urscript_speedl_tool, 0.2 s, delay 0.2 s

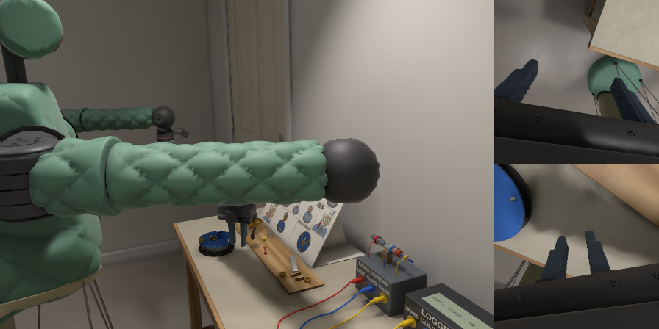R -51 533 1074, -1 100 0, 90 1 -44, 25. L -327 403 1459, 0 100 0, 40 0 -92, 100. Base. Camera 615, -1 26 97, 100 5 0

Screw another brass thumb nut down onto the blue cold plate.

speedl(in_tool([-0.050, 0.107, -0.008, 0.00, 0.00, -1.15]), a=5) # right
rq_move(196) # right
speedl(in_tool([0.000, 0.000, 0.000, 0.00, 0.00, 0.00]), a=5) # left
rq_move(24) # left
set_base([0.000, 0.000, 0.00])
